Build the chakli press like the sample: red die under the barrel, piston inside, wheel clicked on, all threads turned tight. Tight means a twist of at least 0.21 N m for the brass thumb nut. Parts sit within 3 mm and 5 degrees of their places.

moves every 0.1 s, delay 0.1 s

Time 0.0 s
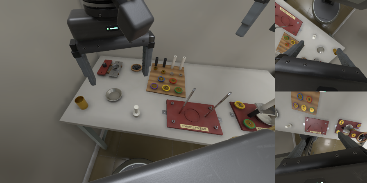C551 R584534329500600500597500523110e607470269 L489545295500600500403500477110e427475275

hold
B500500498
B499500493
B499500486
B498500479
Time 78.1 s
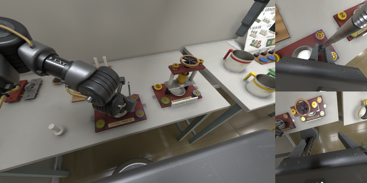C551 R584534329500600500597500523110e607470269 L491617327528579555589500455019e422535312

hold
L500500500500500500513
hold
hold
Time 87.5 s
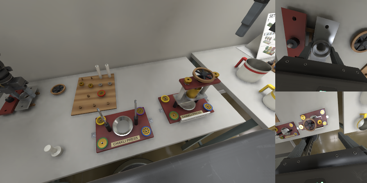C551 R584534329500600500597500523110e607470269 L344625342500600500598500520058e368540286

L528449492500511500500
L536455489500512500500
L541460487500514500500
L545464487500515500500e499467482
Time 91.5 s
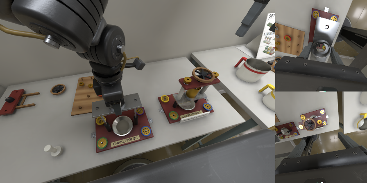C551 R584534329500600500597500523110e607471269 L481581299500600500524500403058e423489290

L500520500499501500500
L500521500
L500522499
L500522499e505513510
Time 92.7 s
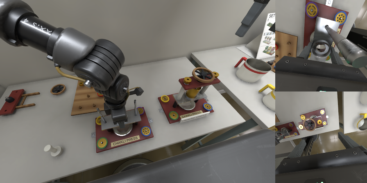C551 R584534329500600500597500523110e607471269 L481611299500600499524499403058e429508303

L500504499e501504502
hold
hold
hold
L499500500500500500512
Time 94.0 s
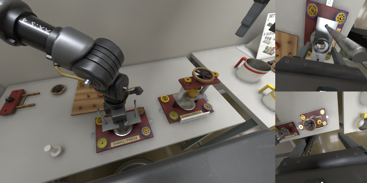C551 R584535329500600500597500523110e607471269 L481608300499600500525500403070e428507303

L476471533500492499500e474482485
L471481539500490500500
L469488542500489500500
L469493543500489500491
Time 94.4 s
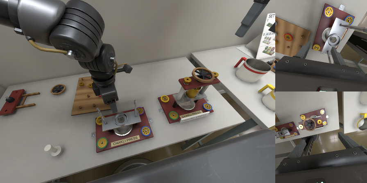C551 R584535329500600500597500523110e607471269 L473596311500600500534500406070e417500297

L469498543500489500500
L468502544501489501500
L468506544501490501500
L469512542501490500500
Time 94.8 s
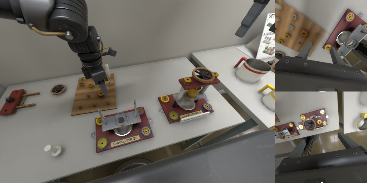C551 R584535329500600500597500523110e607471269 L458594332500600499551499414061e411502297

L470519541500491500500
L477528531500493500500
L488538517501496501500
L496538506e501522510
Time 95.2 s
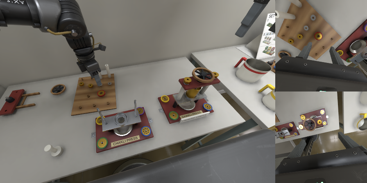C551 R584535329500600500597500523110e607471269 L447602348501600499562498421061e410511302

L501527501
L501514500
hold
L500501500
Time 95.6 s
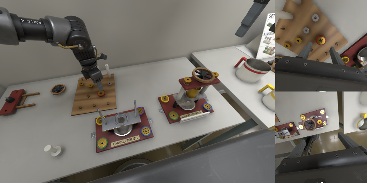C551 R584535329500600500597500523110e607471269 L445614350500600499563500422061e411518305

hold
L500500499
L500505499
L500515499
L500525499
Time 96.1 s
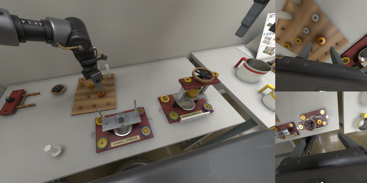C551 R584535329500600500597500523110e607471269 L445615350500600500563500422061e410519305

L500531499
L500528500
L500519500
L500510500
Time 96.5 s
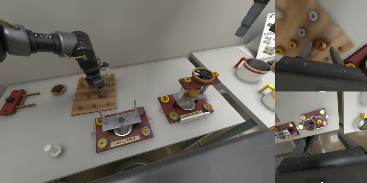C551 R584535329500600500597500523110e607471269 L446626350500600499563500422061e411527308

hold
hold
L500500500500499500477
hold
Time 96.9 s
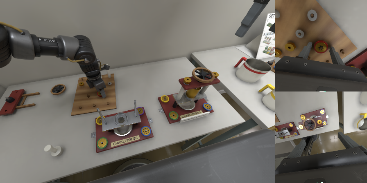C551 R584535329500600500597500523110e607471269 L446629350500600500563500422061e411529308

hold
hold
hold
hold
L500492500
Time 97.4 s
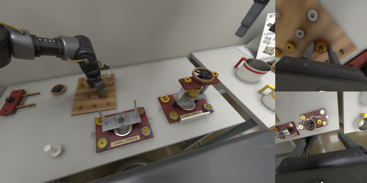C551 R584535329500600500597500523110e607471269 L446629350500600500563500423046e411529308

L500484499
L501473498
L504466495
L510460487
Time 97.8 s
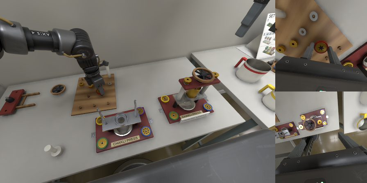C551 R584535329500600500597500523110e607471269 L446621349500600500564500423046e410524307

L516461477500499500500
L521465470500498500500e499471487
L524471465e502475489
L527477461499498500500e504480491
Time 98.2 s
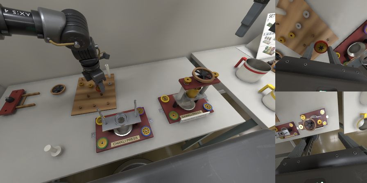C551 R584535329500600500597500523110e607471269 L453605339500600501565501424046e409512302

L529483460e506485494
L530488459499498500500e509488496
L531491458e512490498
L531495458499498499500e516493500
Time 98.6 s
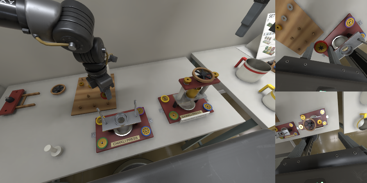C551 R584535329500600500597500523110e607471269 L465598322500600500567501426046e412505299

L531500458
L529507460500499500500
L526513464500499500500
L517515476
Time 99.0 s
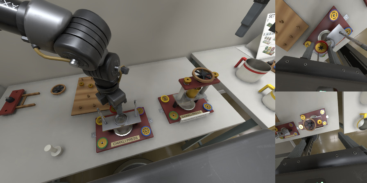C551 R584535329500600500597500523110e607471269 L478599304500600501568501427046e420503300

L509515488
L503509496
hold
hold
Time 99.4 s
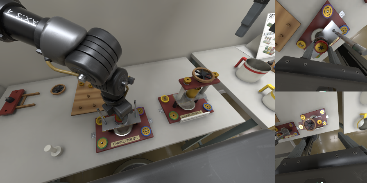C551 R584535329500600500597500523110e607471269 L481604299500600500568500427046e426507303

hold
L500504500
L500508501
L500509501
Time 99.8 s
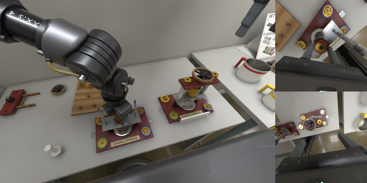C551 R584535329500600500597500523110e607471269 L481606299500600500568500427046e426507303

L500507500
L500504499
hold
hold
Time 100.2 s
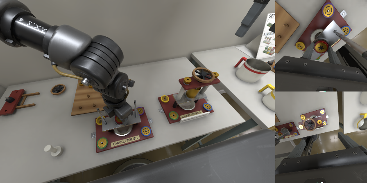C551 R584535329500600500597500523110e607471269 L481608299500600500568500427046e427510304

hold
L500500500500500500513
hold
hold
hold
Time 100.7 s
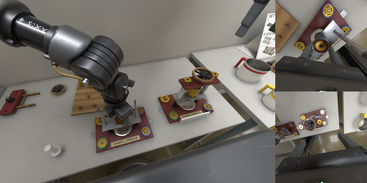C551 R584535329500600500597500523110e607471269 L481608299500600500568500427059e427510304

L499499500
L499491500
L499480501
L494468505500499500500e488475485
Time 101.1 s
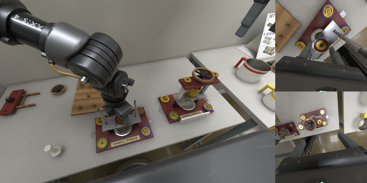C551 R584535329500600500597500523110e607471269 L481605299500600500568500427059e427509304

L486459511500498500500e479471479
L476459519499497500500e471475478
L467466525499497500506
L461473528500497500500
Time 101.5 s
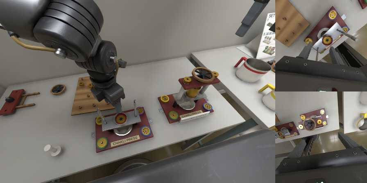C551 R584534329500600500597500523110e606471269 L474589306500600500571500429059e418498296

L457478528500497500500
L454482523500497500500
L450485518500497501500
L447489511500497501500
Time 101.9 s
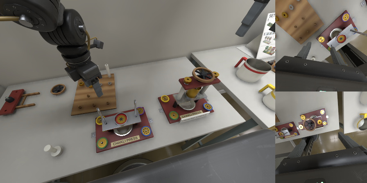C551 R584534329500600500597500523110e607470269 L455580317501600500574499433065e403494289

L445492504500497500500e464497476
L444495495501496500500
L447499487501496501500e465497469
L449503481500497501500e468497466
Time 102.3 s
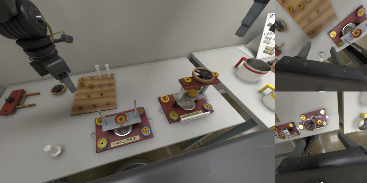C551 R584535329500600500597500523110e607471269 L432577317501600500577499437065e387494279

L452506477500498500500e467502466
L455512474500498500500
L461517475500498501500
L475518483499498501500
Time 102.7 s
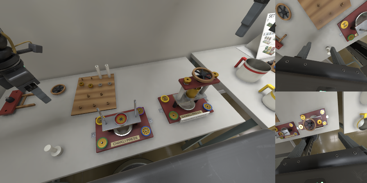C551 R584535329500600500597500523110e607471269 L411581308501600500579500439065e371495264

L488515491
L497509497
L500503500
hold
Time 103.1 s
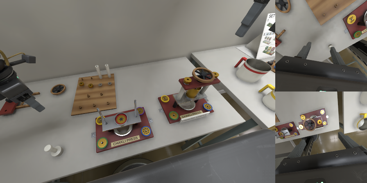C551 R584535329500600500597500523110e607471269 L406586304500600499580500440065e365500260

hold
B499500500
B492500500
B480500500
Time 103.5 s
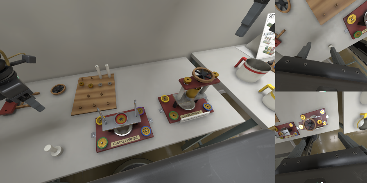C551 R584535329500600500597500523110e607471269 L406586304500600499580500440065e365500261

B466500501
B453500501
B445500501
B441500500
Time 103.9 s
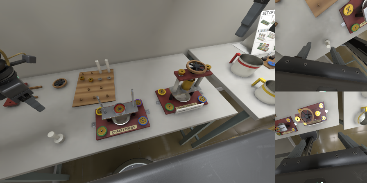C551 R584535329500600500597500523110e606471272 L406586304500600499580500440065e365500263

B439500501
B443500501
B449500501
B461500500
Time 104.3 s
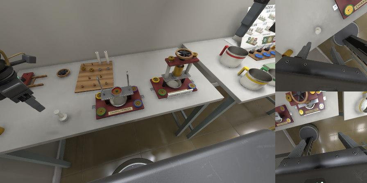C551 R584534329500600500597500523110e606471272 L406586304500600499580500440065e364500264

B473500500
B488500500
hold
hold
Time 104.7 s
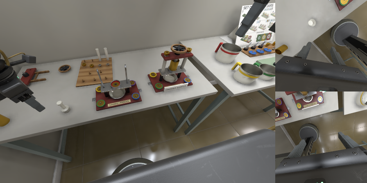C551 R584534329500600500597500523110e607471270 L406586304500600500580500440065e365500262

hold
hold
hold
hold
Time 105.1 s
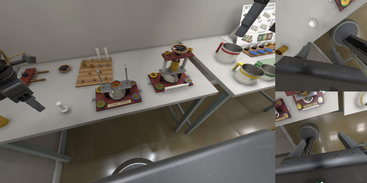C551 R584534329500600500597500523110e607471269 L406586304500600499580500440065e365500261

hold
L488500501
L475499500
L461498500
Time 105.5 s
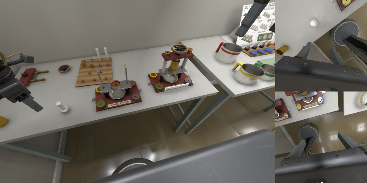C551 R584535329500600500597500523110e607471268 L402586304500600499580500440065e364500260

L452499501
L447501502e485509480
L447502502e488508482
L448502502e489509485
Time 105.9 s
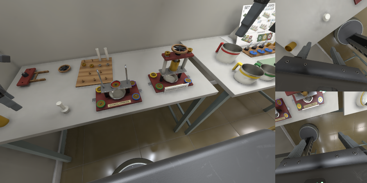C551 R584535329500600500597500523110e607471269 L385586305501600499580499440065e357505252

L447503502e490510488
L446505502e492509492
L447508502e494509496
L447510502e496509499
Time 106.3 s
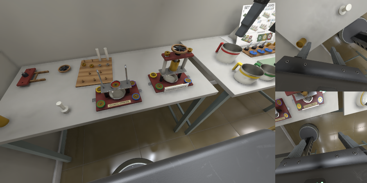C551 R584535329500600500597500523110e607471269 L360588306501600499580499440065e353509247

L448513502e497510503
L449518502e497512507
L453523502e497514509
L462529502501500501500e495519509
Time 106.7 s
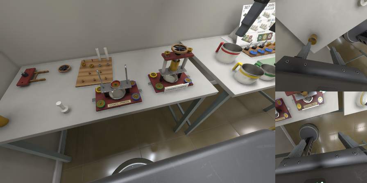C551 R584534329500600500597500523110e607471269 L338594307501600499580499440065e351513248

L472532501e493524508
L485526500e494520505
L495516501
L499507501
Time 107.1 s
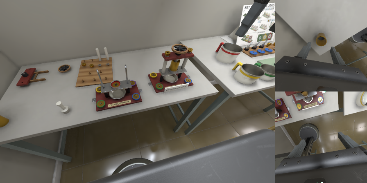C551 R584534329500600500597500523110e607471269 L328606307500600500580499440065e350522252

hold
hold
hold
L501511500
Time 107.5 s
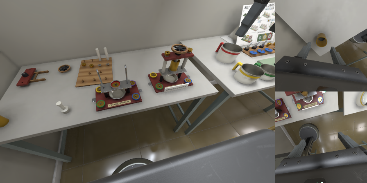C551 R584535329500600500597500523110e607471269 L327607308500600500580500440065e349523252

L502523499e495516500
L501531499e494522500
L500533499e494524501
L500526500e496519501
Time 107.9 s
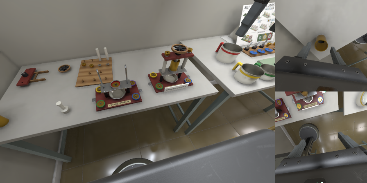C551 R584534329500600500597500523110e607471269 L328617307500600500580500440065e347529252

L500515500e498511501
L501506500e499505500
hold
hold
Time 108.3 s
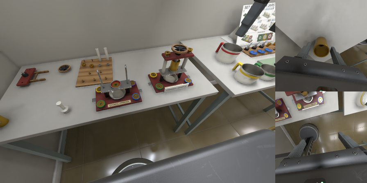C551 R584534329500600500597500523110e607471269 L328623307500600500580500440065e346534252

L500500500500500500473
hold
hold
L500499500
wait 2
